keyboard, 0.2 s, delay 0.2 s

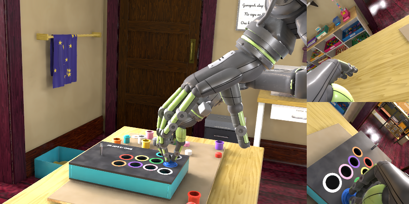R 66 373 934, -1 100 0, -99 -1 16, 0, tips 15 37 125, 24 52 126, 6 52 125, -10 40 66, -22 39 60. L 86 168 501, 0 100 0, 100 0 -8, 96, tips 15 12 123, 21 -106 124, 4 -106 125, -13 -107 122, -28 -104 102. Base. Camera 461, 1 23 97, 100 -5 0

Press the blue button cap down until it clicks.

R> d1 f4 x1 thumb 0 3 -1 index 0 -1 -1 middle 0 -1 -1 ring 0 0 -2 little 1 0 -3 L> d2 r1 s1
